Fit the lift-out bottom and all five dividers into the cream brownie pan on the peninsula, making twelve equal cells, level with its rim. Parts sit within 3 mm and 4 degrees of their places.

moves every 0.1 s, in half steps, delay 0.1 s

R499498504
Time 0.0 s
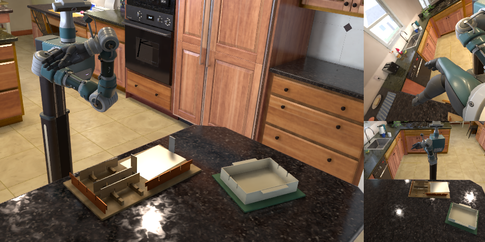C526 R389610582444539427427518566096t515488623i521606624m504606625r487607622l472604602e424663633

hold
Ri501500500r500489501l500498501
Ri502500500m501500500r500458494l502476507
Ri502500500m502500500r502437467l506446496
Rm502500500r503450448l507440468
Rl505463455
Rr501497480l501490465
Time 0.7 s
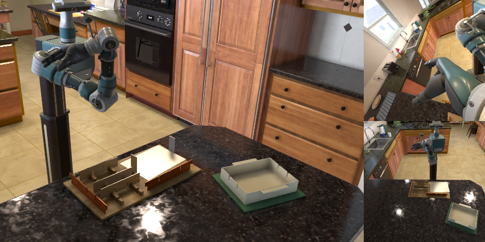C526 R389610582444539427427518566096t515488623i523605624m506606625r490540580l478541586e424663633

Rl500500486
Rr500501495l500501494
B502501500
Rr500500498 B508504499
Rr500500499 B516509499
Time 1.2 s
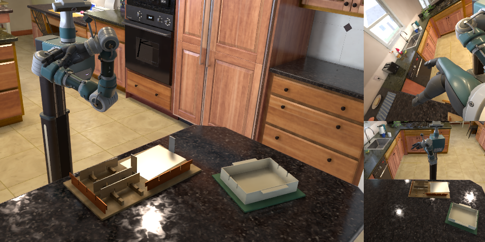C526 R389610582444539427427518566096t515488623i523606624m506606625r490540567l478539560e425663633

R505500503 B525514498
B532519498
B538522497
B543525497
B547526497
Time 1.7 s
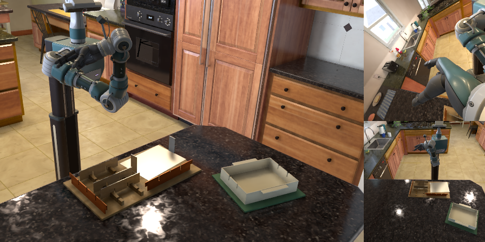C526 R406610582444539427427518566096t515488623i523606624m506606625r490540566l479539560e444663632

B550528496
B552529496
B552529496
B550528497
B547526497
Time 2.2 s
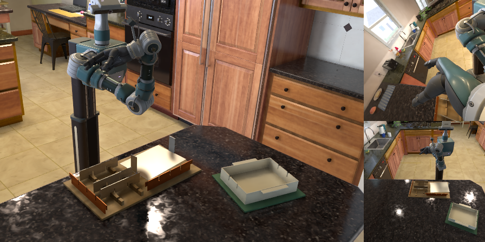C526 R435610580443539428428518567096t515488623i523606624m506606625r490540566l479539560e473663630

B543524497
B538521497
B531518497
B524514498
B517510499
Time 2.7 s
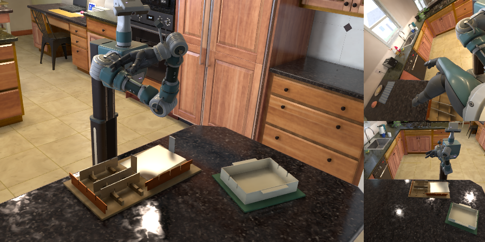C526 R456610579442539429429518568096t515488623i523606624m506606625r490540566l479539560e494663628

B509505499
hold
hold
hold
hold
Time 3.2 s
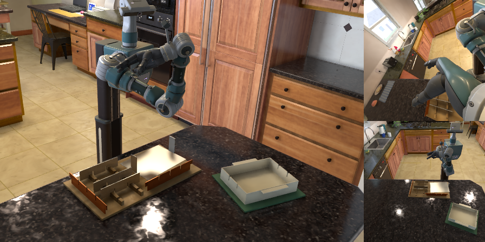C526 R458610579442539429429518568096t515488623i523606624m506606625r490540566l479539560e496663628

hold
hold
hold
hold
hold
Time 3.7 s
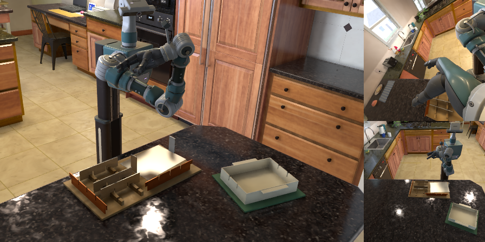C526 R459610579442539429429518568096t515488623i523606624m506606625r490540566l479539560e496663628

R499498504498500500500
R499494504494502501500
R497488503489504505500
R496482501483504506500e487506481
R494476501478506510500e481510474
R495470503472508511500e478512470
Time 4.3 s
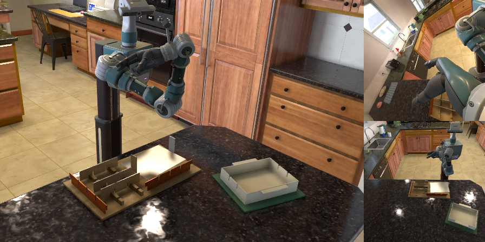C526 R459607578439531427430522568096t515488623i523606624m506606625r490540566l479539560e494664625

R497468505466508514500e476514469
R499464506461508516500e471516464
R504460509455508519500e463518458
R507456511450506522500e459520457
R514456513447506527500e454520456
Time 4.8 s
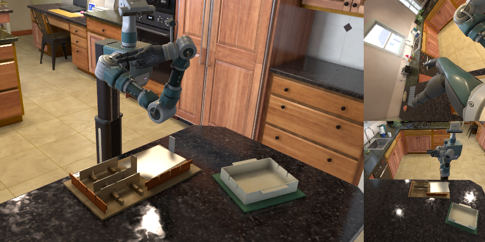C526 R459597579432496427431535563096t515488623i523606624m506606625r490540566l479539560e486668615

R520460516444504530500e447520451
R531464517441500535500e438520449
R540468519438498540500e432520449
R546476520436494542500e426516448
R554488518438490548500e417516448
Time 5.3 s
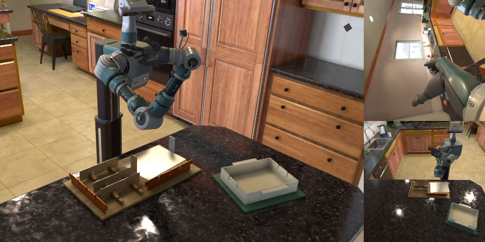C526 R467585583441442445420540543096t515488623i523606624m506606625r490540566l479539560e470673603

R557500513441486553500e408516450
R555510507445486561500e398516455
R546512501453488567500
R531506492462494573500e379518468
R512492489474506572500e377518478
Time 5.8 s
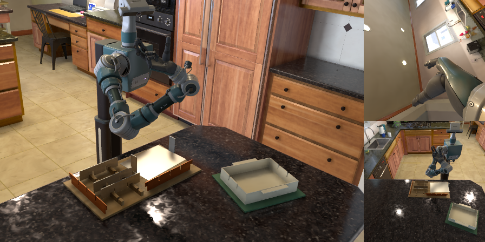C526 R482585585489403479402507520096t515488623i523606624m506606625r490540566l479539560e444677592

R492476492483520564500e386516489
R481464498487532557500e398512496
R478458503490540552500e405508500
R479456507490546550500e408502504
R484460510490550550500e411494507
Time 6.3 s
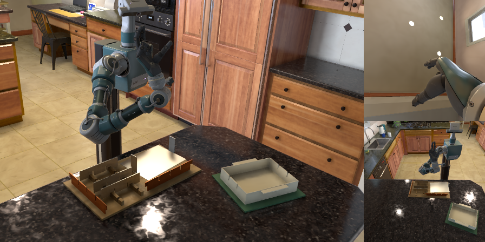C526 R482578584538408487419461543096t515488623i523606624m506606625r490540566l479539560e417679590

R493468504492552551500e414488509
R504480491498550552500e420484509
R515496468507548554500e426484510
R527518440518546555500e433484512
R534546413530540556500e442486514
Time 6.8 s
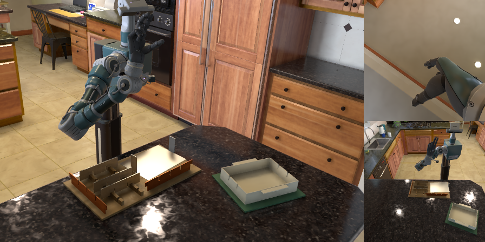C526 R483574579566433465470434569096t515488623i523606624m506606625r490540566l479539560e398676592

R539576398539532560500e448488515
R539610392545524565500e453494518
R537640396550516568500e457494519
R528662411551508568500e461496518
R520674439550496568500e463496517
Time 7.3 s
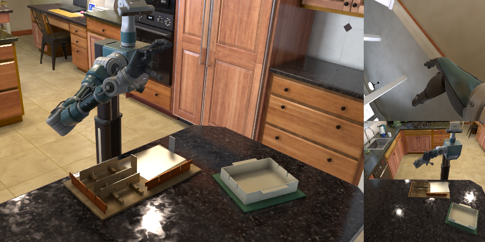C526 R493603551576494435529414541096t515488623i523606624m506606625r490540566l479539560e387674596

R507674469545486565500
R495662497541478558500e467492516
R484646520537472551500e473496515
R476626537534466545500e477496514
R469606549530462538500e478492512
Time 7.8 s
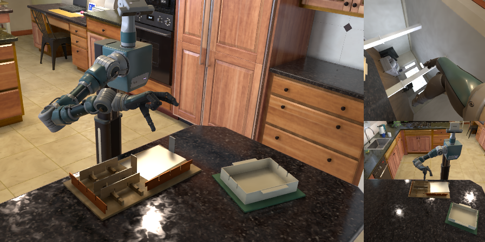C526 R493647548572554457567429521096t515488623i523606624m506606625r490540566l479539560e379673601

R463586558528460530500e478492512
R457566562526460522500e480492511
R455548562522460515500e482490509
R455534560519460510500e483490508
R456522556517462504500e485490506
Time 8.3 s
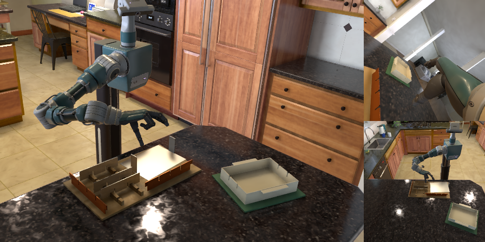C526 R482667564566575496572438532096t515488623i523606624m506606625r490540566l479539560e373671604

R457510552516464500500e487488505
R459504545514468497500e489490505
R462498538511472495500e491490504
R465496533509476494500e492492502
R470492528509478494500e494492501
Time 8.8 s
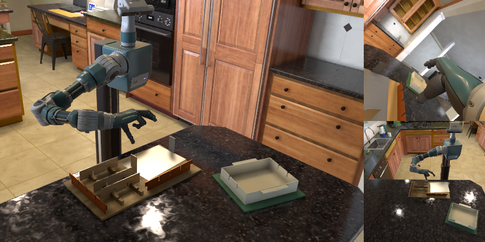C526 R471669576565572524559432544096t515488623i523606624m506606625r490540566l479539560e370669605

R475492523507482494500e496494501
R480492517505486495500e496494501
R485496514503490495500e496496501
R492496510e498498500
R496498507502498500500e500500500
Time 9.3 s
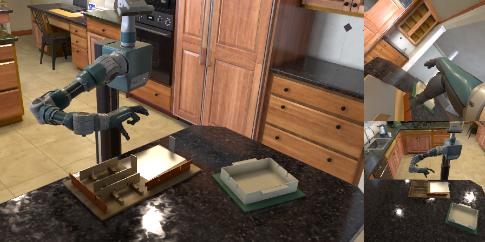C526 R466667580565567536550427548096t515488623i523606624m506606625r490540566l479539560e369668606

Re501498498
hold
hold
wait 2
R499498504
R499498506
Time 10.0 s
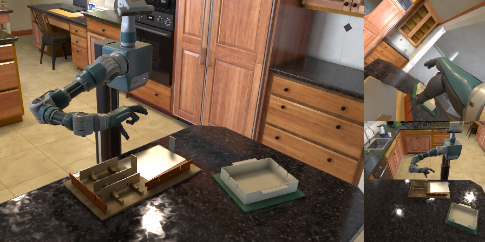C526 R465667581564567537549427547096t515488623i523606624m506606625r490540566l479539560e369667606

hold
hold
hold
R501504504
R501518504e502518500
R499534502e502534500
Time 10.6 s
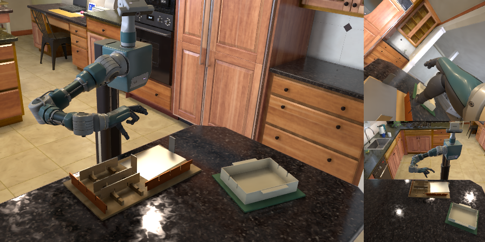C526 R466668581564567536549427547096t515488623i523606624m506606625r490540566l479539560e369669606

R499548502e500544500
R500548502e500544500
R501544504e502544500
R500534502e501540498
R499520504e501532496
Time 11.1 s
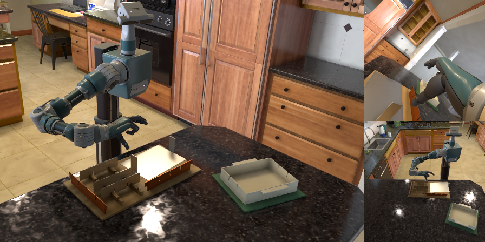C526 R465680581564567537549427547096t515488623i523606624m506606625r490540566l479539560e369680606

hold
hold
hold
hold
R499504502i500498501
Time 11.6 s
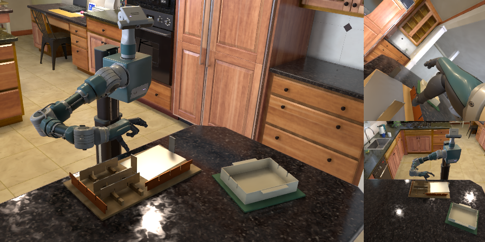C526 R465681581564567537549427547096t515488623i523606624m506606625r490540566l479539560e369682606

R497520503t500506501i500491501m500494500e503516505
R495538505t500511501i500486501m500488500e509536512
R496548507t500512501i501488500m500488500e512548516
R498550507498498499500t500513500i501490500m500488500e514548517
R497550505t500512500i500489500m500488500
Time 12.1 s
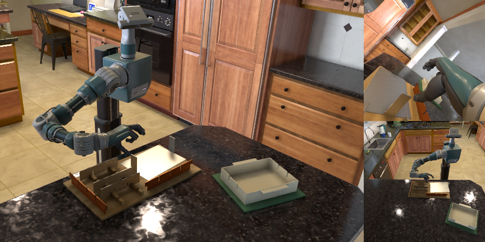C526 R464690582564567537549427548075t515502624i524589626m506592625r490540566l479539560e371690609

R497550505t500513500i500489500m500488500
R497550505t500513500i500489500m500488500
R499548504t500511500i500488500m500488500
R500542502t500510500i500494500m500488500
R500536502t500507500i500494500m500495500e500506502
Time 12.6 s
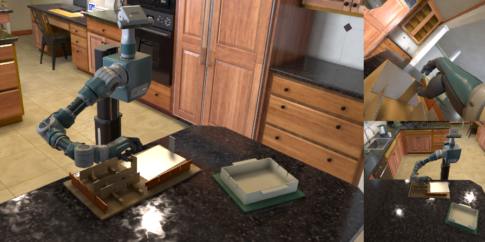C526 R464703582565567537548427548037t515520624i524572626m506573625r490540566l479539560e372696612

R499520502t500503500m500496500
R499508504t500499500i500498500m500499500
Rt500505499i499496499m500495499r500500499l500500499
Rt500502500i500500499m500499500r500501500l501500500
Rt500502500i500497500m500498500r500500501
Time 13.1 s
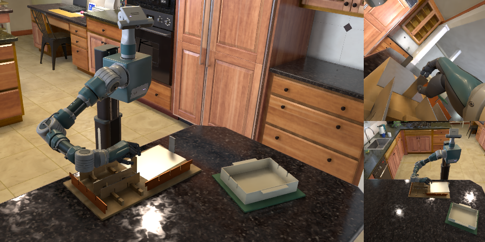C526 R464706582565567536549427548027t515526624i523567625m506567625r490540566l479539559e372696612

R500500502t500503500i500497500m500496500r500500501
R499504502t500504500m500495500
R499506502t500504500i500496500m500495500
R499506504t500504500i500496500m500495500
Rt500504500i500496500m500495500
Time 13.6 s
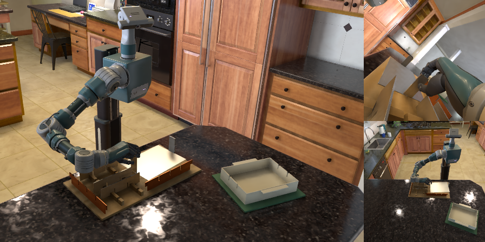C526 R464707582565567536549427548017t515530624i523562625m506561625r490540566l479539560e372697612

Rt500504500i500496500m500495500
Rt500499500i500496500m500495500
Rt500498500i500496500m500495500
R500500502i500496500m500500499
Ri500496500m500501499
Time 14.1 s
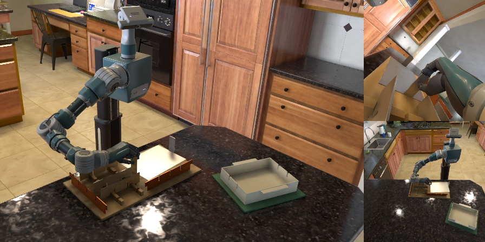C526 R464707582565567536549427548011t515530624i524556625m506556626r490540566l479539560e372697612

Ri500495500
Rt500505499i500499499m500497499r500500499
Rt501512497i499496498m500494498r500500497l500500498
Rt502518495i498493497m500491497
Rt502517494i498493497m499492496r500500497l500500497
Rt502516495i498492497m499491496r500500497
